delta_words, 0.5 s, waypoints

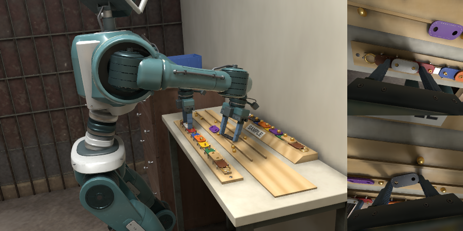R 181 457 1157, -30 95 -7, 53 10 -84, 69. L 24 448 1313, -2 100 0, 19 1 -98, 77. Base. Camera 1283, -3 29 96, 100 9 0

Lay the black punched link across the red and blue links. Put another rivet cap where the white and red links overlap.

R up 5 tipaway 0 close 10 L up 10 away 3 tipaway 0 B500500500
